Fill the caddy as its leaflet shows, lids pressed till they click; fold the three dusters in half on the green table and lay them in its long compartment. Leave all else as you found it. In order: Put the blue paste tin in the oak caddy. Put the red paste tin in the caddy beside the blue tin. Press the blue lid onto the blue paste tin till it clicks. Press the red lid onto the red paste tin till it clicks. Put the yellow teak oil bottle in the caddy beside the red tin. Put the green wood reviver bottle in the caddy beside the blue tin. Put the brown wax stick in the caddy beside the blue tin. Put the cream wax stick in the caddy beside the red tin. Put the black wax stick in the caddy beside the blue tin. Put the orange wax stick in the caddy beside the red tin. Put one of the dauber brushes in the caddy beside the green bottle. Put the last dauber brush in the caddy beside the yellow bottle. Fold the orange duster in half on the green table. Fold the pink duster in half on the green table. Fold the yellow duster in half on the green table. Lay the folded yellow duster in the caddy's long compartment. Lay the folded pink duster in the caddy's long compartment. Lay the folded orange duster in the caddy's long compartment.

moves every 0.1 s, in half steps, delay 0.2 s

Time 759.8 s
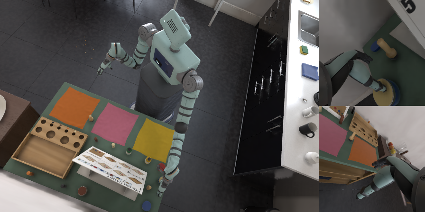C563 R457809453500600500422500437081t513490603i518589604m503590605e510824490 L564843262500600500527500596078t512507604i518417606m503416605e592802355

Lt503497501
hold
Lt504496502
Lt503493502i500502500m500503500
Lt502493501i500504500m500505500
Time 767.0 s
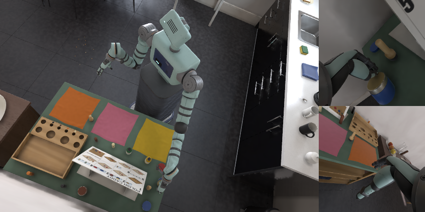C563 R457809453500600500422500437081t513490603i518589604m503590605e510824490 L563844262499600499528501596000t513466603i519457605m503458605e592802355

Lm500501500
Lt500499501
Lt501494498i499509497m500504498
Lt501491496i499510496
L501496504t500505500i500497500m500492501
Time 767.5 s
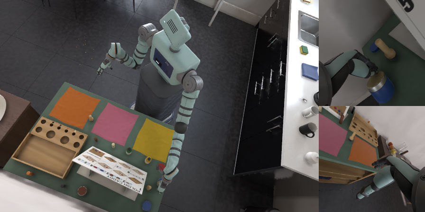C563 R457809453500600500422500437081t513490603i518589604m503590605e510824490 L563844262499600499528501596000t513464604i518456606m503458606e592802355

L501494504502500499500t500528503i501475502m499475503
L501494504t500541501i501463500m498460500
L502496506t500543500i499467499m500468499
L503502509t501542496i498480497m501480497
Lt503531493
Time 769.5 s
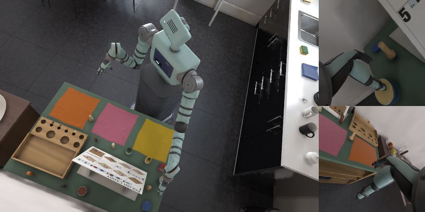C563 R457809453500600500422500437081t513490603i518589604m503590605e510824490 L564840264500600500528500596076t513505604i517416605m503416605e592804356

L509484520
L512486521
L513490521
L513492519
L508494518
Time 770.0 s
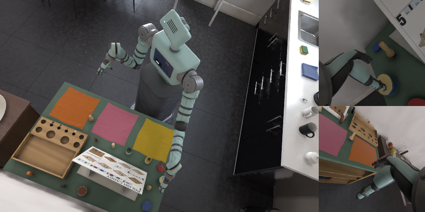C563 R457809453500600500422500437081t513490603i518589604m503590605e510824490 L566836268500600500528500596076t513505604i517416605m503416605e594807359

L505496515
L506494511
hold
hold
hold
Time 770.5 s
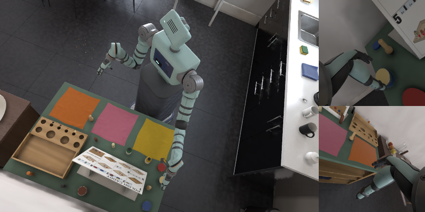C563 R457809453500600500422500437081t513490603i518589604m503590605e510824490 L568835272500600500528500596076t513505604i517416605m503416605e595810362

L501498502
L501502504
L504504505
L504506505
L503506503
L503506503
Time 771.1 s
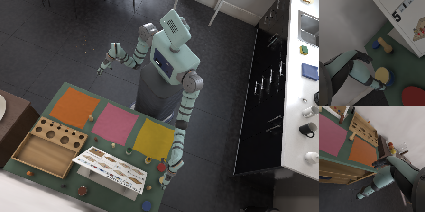C563 R457809453500600500422500437081t513490603i518589604m503590605e510824490 L569837273500600500528500596076t513505604i517416605m503416605e595810363

L504508505
L502508506
L501506504499500498500
L503506503
L503508503
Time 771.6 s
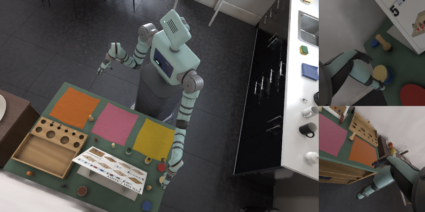C563 R457809453500600500422500437081t513490603i518589604m503590605e510824490 L570840273500600500528500596076t513505604i517416605m503416605e596811364

L501508504
L501506504
L501506504
L501508504
L501508504
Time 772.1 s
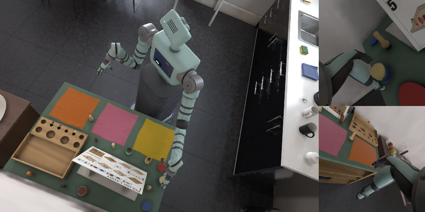C563 R457809453500600500422500437081t513490603i518589604m503590605e510824490 L570842273501600500528500596076t513505604i517416605m503416605e597811365

L501506502
L501506502
L501506502
L501504502
L501500502
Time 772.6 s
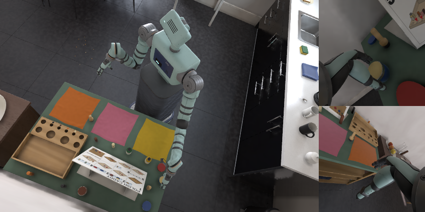C563 R457809453500600500422500437081t513490603i518589604m503590605e510824490 L570846274501600500528500596076t513505604i517416605m503416605e597812365

hold
hold
Lt500497500i500503500m500504500
Lt500494500i500505500m500506500
Lm500506500
Lt500495500i500504500m500506500
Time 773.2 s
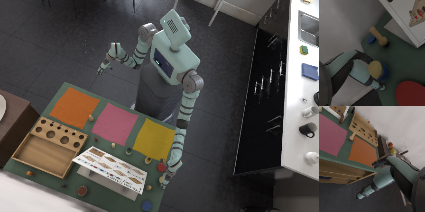C563 R457809453500600500422500437081t513490603i518589604m503590605e510824490 L570847274501600500528500596072t513503604i517418605m503418605e598812365

Lt500495500i500505500m500506500
Lt500495500m500505500
Lt500495500i500505500m500505500
Lt500495500i500505500m500505500
Lt500495500i500505500m500505500
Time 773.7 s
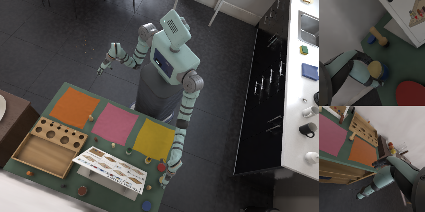C563 R457809453500600500422500437081t513490603i518589604m503590605e510824490 L570847274501600500528500596056t513495604i517425605m503427605e598812365

Lt499500500i500505500m500505500
Lt500499500i501500500m500500501
Lt500490500i500505500m500502500
Lt501479498i500511499m500505499
Lt502473495i499516498m500508498
Lt502475495
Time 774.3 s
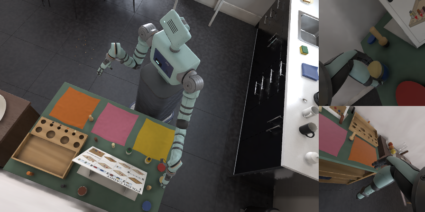C563 R457809453500600500422500437081t513490603i518589604m503590605e510824490 L570847273501600500528500596050t513493604i518430605m503431605e598812365

Lt502475495i499517497m500510498
Li500518497
Lm501510498
Li500517498
hold
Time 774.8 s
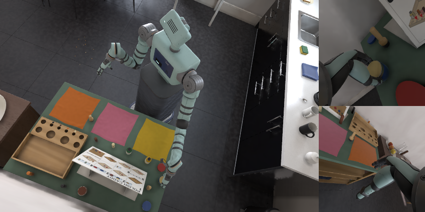C563 R457809453500600500422500437081t513490603i518589604m503590605e510824490 L570846274501600500528500596046t513490605i518431605m503432605e598812365

L501488502498500501500
L501476502
L501454504
L500436506
L503430514501498502500
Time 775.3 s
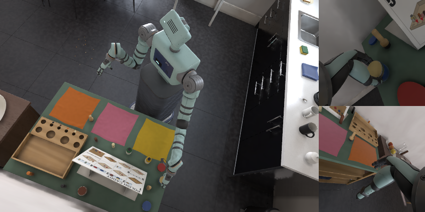C563 R457809453500600500422500437081t513490603i518589604m503590605e510824490 L570843274500600500528500596046t513490605i518431605m504432605e598812365

L507434527
L512442540500496500500
L515450550500492500500
L517460556500490500500t503474494
L518466559500490500500
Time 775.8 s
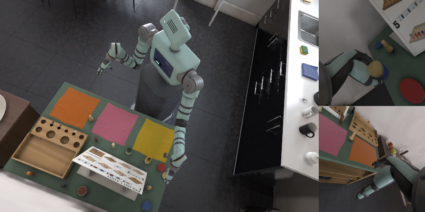C563 R457809453500600500422500437081t513490603i518589604m503590605e510824490 L572827280499600499525501597046t513490605i518431605m504433605e596813366

L519468561502490499500
L517468562502492499500
L517468562502492499500e484514529
L519468561502490499500e502512525
L519468561502490499500e515510520
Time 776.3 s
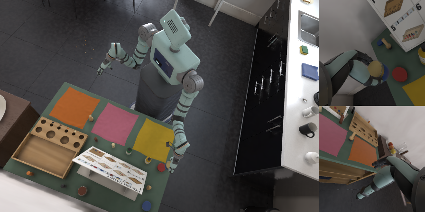C563 R457809453500600500422500437081t513490603i518589604m503590605e510824490 L577818296499600499517501599046t514490604i518431606m504432605e592818376

L519470561502492499500e519510519
L517472556502492499500e511508515
L514476546502494499500e504506511
L509482533502496499500e502502506
L505488521e501502502
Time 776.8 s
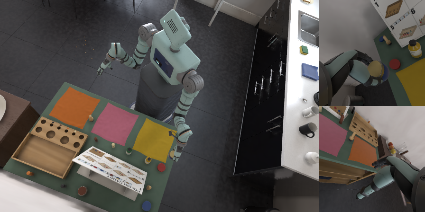C563 R457809453500600500422500437081t513490603i518589604m503590605e510824490 L581811311499600499509501600046t514490604i518431606m504432605e595821382

hold
L501496504
hold
hold
B500500497
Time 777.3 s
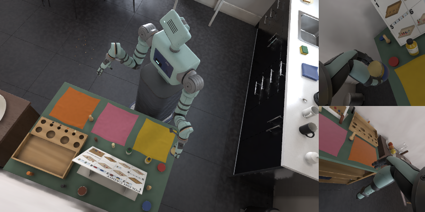C563 R457809453500600500422500437081t513490603i518589604m503590605e510824490 L582809315499600499507501600046t514490604i518431606m504432605e595822383

B501499490
B503498480
B505497470
B506496460
B507495450
B508494442
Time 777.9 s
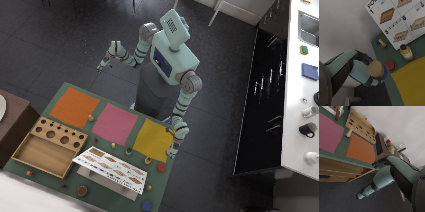C563 R456809460500600500419500442081t513490603i518589604m503590605e510824493 L573809315499600500513500599046t514490604i518431606m504432605e589822382

B509493436
B510492431
B510492426
B510492423
B511492423
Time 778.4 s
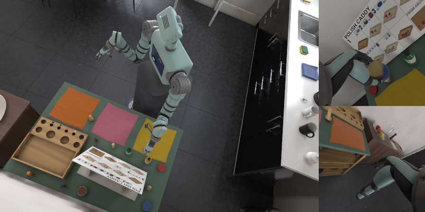C563 R452809486500600500408500462081t513490603i518589604m503590605e513824506 L533809318499600500535500594046t514490604i518431606m504432605e564822379

B511492424
B510492426
B510492429
B509493434
B508494441
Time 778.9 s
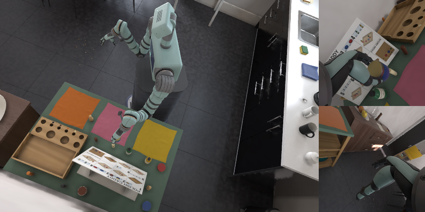C563 R456809519500600500400500490081t513490603i518589604m503590605e521824521 L484809335500600500561500579046t514490604i518431606m504432605e533822385

B507495448
B506496457
B505496466
B503497476
B502499487
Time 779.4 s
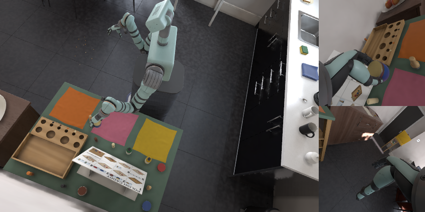C563 R466809543500600500401500512081t513490603i518589604m503590605e529824530 L454809357499600500577500564046t514490604i518431606m504432605e511822395

B503500496
B510502497
B521504494
L494500500t501475495i498517497 B532506490
B543508486
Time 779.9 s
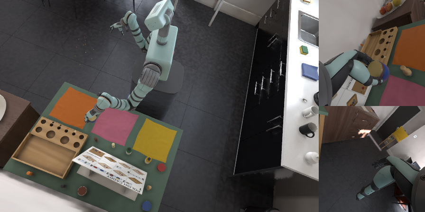C563 R468809548500600500402500517081t513490603i518589604m503590605e529824532 L446808363499600500580501560046t514490604i518431606m504432605e505822398

B551510483
B557511481
B561511480
B561511479
B560511480
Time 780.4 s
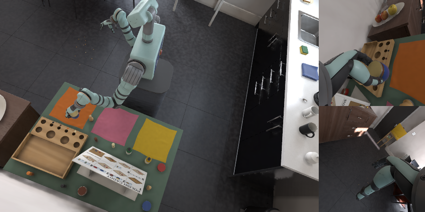C563 R447809552500600500403500523081t513490603i518589604m503590605e508824533 L414809369499600500583500555046t514490604i517431605m503433605e476822400

B557510481
B552509483
B544508485
B534506488
B523504493
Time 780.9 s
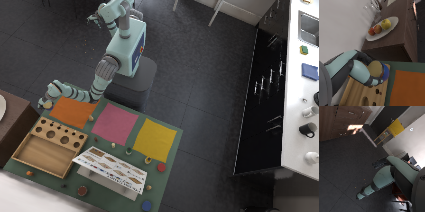C563 R422809560500600500404500530081t513490603i518589604m503590605e480824536 L377809379500600500587500550046t514490604i517431605m503433605e438822406

B511502497
hold
Lt500475495i500516497m501508498
hold
hold
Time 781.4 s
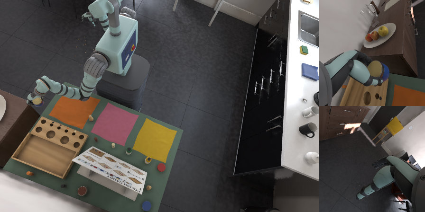C563 R411809564500600500405500533081t513490603i518589604m503590605e471824537 L361809384499600500588500547046t514490604i517431605m503433605e426822409

hold
hold
hold
hold
hold
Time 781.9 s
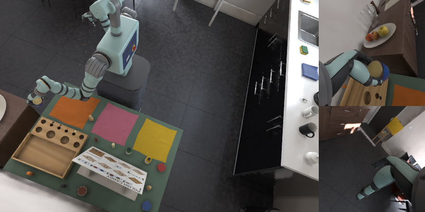C563 R411809564500600500405500532081t513490603i518589604m503590605e471824538 L361809384500600500588500547046t512490604i517431605m504432605e425822409

L506498492500496500500
L510502480500492500500
L519508462500484500500
L527512444502478499500
L530514439502476499500
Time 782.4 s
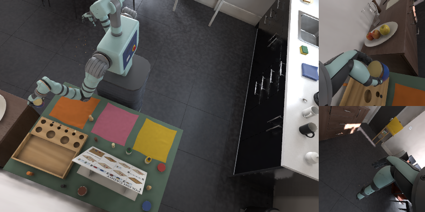C563 R412809564500600500405500532081t513490603i518589604m503590605e471824538 L362810382499600500587500549046t512490604i517431605m504432605e426822408

L530514439499474498500
L530514439499474498500
L530514439500476500500
L528514440500476500500e526498470
L528516440499474498500e523498473
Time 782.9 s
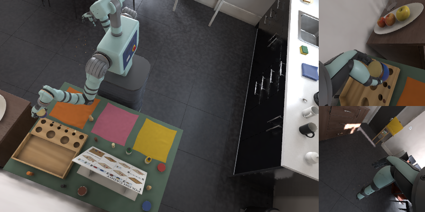C563 R412809563500600500405500533081t513490603i518589604m503590605e471824538 L370814366500600502573499568046t512490604i517431605m504432605e433822402

L527518444501472497500e519498481
L525522449502472499500
L522532454500484500500
L522540459498494501500
L517544469t503475495
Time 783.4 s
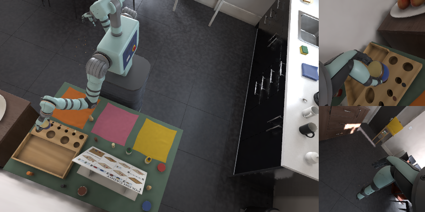C563 R412809563500600500405500532081t513490603i518589604m503590605e471824538 L377821349501600504554496584046t512490604i517431605m504432605e438822396

L511542482
L506530492
L503518497
L504506499
hold
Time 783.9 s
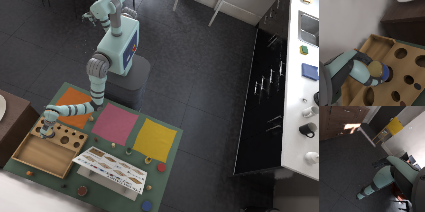C563 R412809563500600500405500532081t513490603i518589604m503590605e471824538 L380832342501600503551497586046t513490604i517431605m504433605e449822392

hold
hold
L501496502
L501500502
L499502503499500498500
L499504503
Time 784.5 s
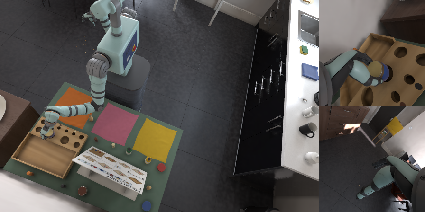C563 R412809563500600500405500532081t513490603i518589604m503590605e471824538 L380834341501600503551497586046t513490604i517431605m504433605e450822392

L499506503499500498500
L499504504
L501500504
L501498502500500500500
hold
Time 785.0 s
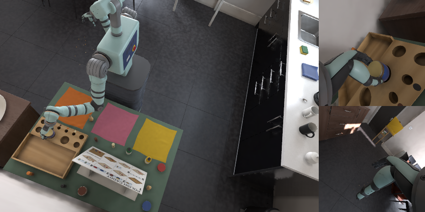C563 R412809563500600500405500533081t513490603i518589604m503590605e471824538 L379836342503600503551497586046t513490604i517431605m504433605e450822393

L503496501
hold
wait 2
L503498501
L503500501
L502502499
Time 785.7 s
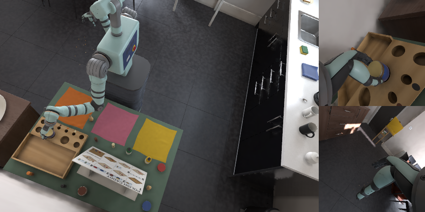C563 R412809563500600500405500533081t513490603i518589604m503590605e471824538 L379837342503600503551496586046t513490604i517431605m504433605e450822393

L502504499
L503506501
L503506501
L503506501
L503506501
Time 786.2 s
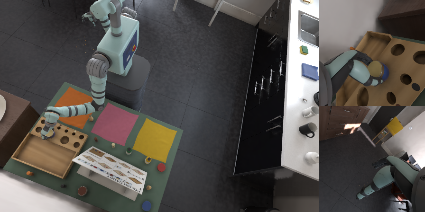C563 R412809563500600500405500533081t513490603i518589604m503590605e471824538 L379839342503600503551496586046t513490604i517431605m504433605e451822393

L503506501
L503506501t501474495i500516498m500508499
L503504501
L503504501
L503502501
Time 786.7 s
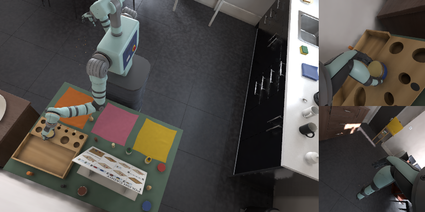C563 R412809563500600500405500533081t513490603i518589604m503590605e471824538 L379842342503600503551496586046t513490604i518431605m504432605e452822393

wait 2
Lt501487498i500509499m500504499
Lt500501500i500501500m500501500
L503500501i500499500m500499500
Lt500501500i500498500m500498500
Lt500501500i500498500m500497500
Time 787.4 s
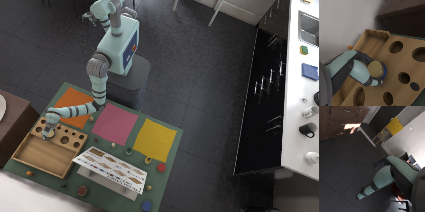C563 R412809563500600500405500533081t513490603i518589604m503590605e471824538 L379842342503600503551496586047t513491604i518430605m503432605e452822393

Lt500502500i500497500m500497500
Lt500509500i500492500m500492500
Lt500507500
Lt500504500i500497500
Lm500497500
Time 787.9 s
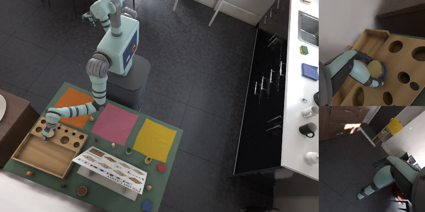C563 R412809563500600500405500533081t513490603i518589604m503590605e471824538 L380843342503600503551496586060t513497605i518423605m503425605e452822393

Lm500499500
hold
Lm500501500
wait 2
L500484500t500505500i500495500m500495500
L500468500
L503446501e482496491
L504428499t500501500
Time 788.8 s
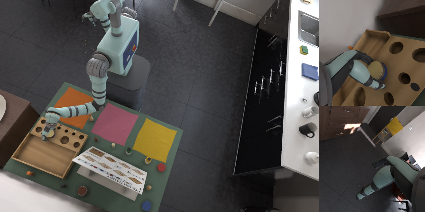C563 R412809563500600500405500533081t513490603i518589604m503590605e471824538 L379841342503600503551496586070t513502605i518419605m503420606e452822393

L505422490
L506428481500498500500
L507448478499488504500
L510470480498478507500
L510478480499474509500
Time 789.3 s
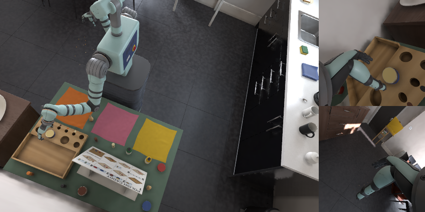C563 R412809563500600500405500532081t513490603i518589604m503590605e471824538 L380823339501600503550497587074t513504604i518417605m503417605e443820390

L509482478499474509500
L511484475497474510500
L512486473497474510500
L513488470499474509500e495496491
L513488470499474509500
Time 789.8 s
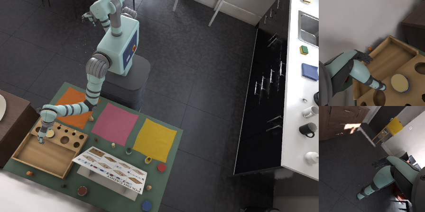C563 R412809563500600500405500533081t513490603i518589604m503590605e471824538 L382819332492600501527502596074t513504604i518417605m503417605e439820391

L513488470497474510500
L513488470497474510500
L513488470499474509500
L511488471499474511500
L513488470498474511500
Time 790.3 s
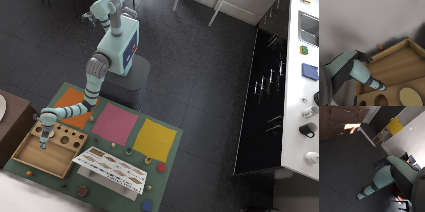C563 R412809563500600500405500533081t513490603i518589604m503590605e471824538 L385817324484599497504504600074t513504604i518417605m503417605e436819389

L513488470497474510500
L513488470499474509500
L513488470499474509500e490492489
L511488471497474510500e491490486
L511488471497474510500e488490489
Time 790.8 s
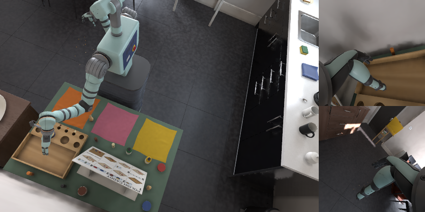C563 R412809563500600500405500533081t513490603i518589604m503590605e471824538 L387814314476597491477503597074t513504604i518417605m503417605e432817387

L513488470499474509500e484490491
L514488472499474509500e483488489
L511488475499476509500
L509488478498480507500
L507492485498486505500
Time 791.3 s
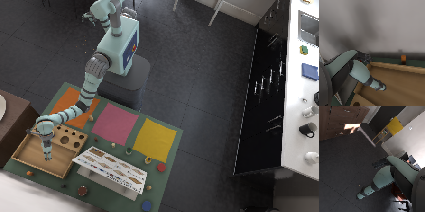C563 R412809563500600500405500533081t513490603i518589604m503590605e471824538 L390812305471594483453501588074t513504604i518417605m503417605e428814384

L506494492499492503500
L505496496499496503500
L503496501
L501496502500500500500
L503496501
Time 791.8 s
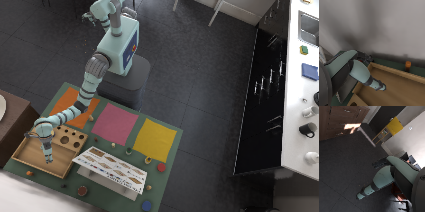C563 R412809563500600500405500533081t513490603i518589604m503590605e471824538 L391811302469593479444500583074t513504604i518417605m503417605e426812382

L503496501
R503500501e496502495
R503506501e493508486 L503494501
R503512501e488512479 Le494510496
R503516501e484518478 Le490514495
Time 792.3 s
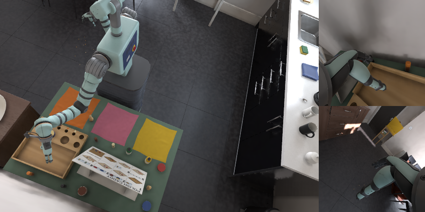C563 R412810563500600500405500532081t513490603i518589604m503590605e471824538 L391811302469593479445500583074t513504604i518417605m503417605e426812383

R501522502e481522477 Le485516494
R501526502e483526481 Le481518494
R503528501e497534510 Le477520493
R503538501499500498500e507542525 Le474522492
R501548502499500496500e505544513 Le473522490
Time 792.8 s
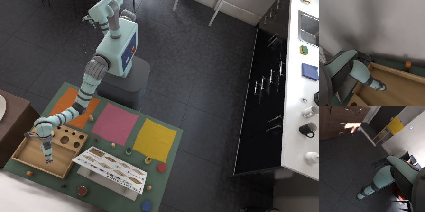C563 R412816563500600500405500532081t513490603i518589604m503590605e467830532 L391811302469593479445500583074t513504604i518417605m503417605e422816381

R499554503498500494500e501546504 L503494501e471522489
R499556503498500494500e501546502 Le471522489
R499558503498500494500e505548502 Le471522489
R499560503498500494500e508548506 Le471520489
R501562502496500495500e508548506 Le471518489
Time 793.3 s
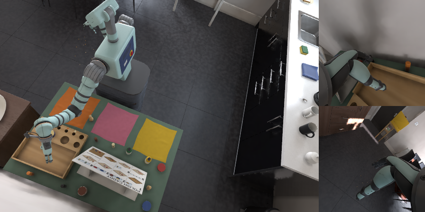C563 R411831564505600499406505533081t513490603i518589604m503590605e469842536 L391811302469593479445500583074t513504604i518417605m503417605e415822378

R501560502496500495500e505548502 Le471518489
R501558502499500496500e500546500 L503496501e471518489
R500556500499500496500e494548494 Le470518487
R500550500498500494500e481548487 Le470516487
R501544502498500494500e485540493 L503496501e473512490
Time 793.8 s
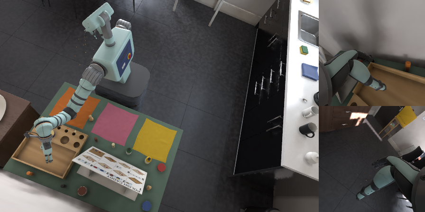C563 R411847564509599497406510532081t513490603i518589604m503590605e471856537 L391811302469593479445500583074t513504604i518417605m503417605e407827375

R501538502499500496500e497532497 Le480510492
R503532501499500496500e503526501 L504496501e487508494
R503524501e501520504 L504498501e490508497
R503516501e501514502 Le493506498
R503508501e501506502
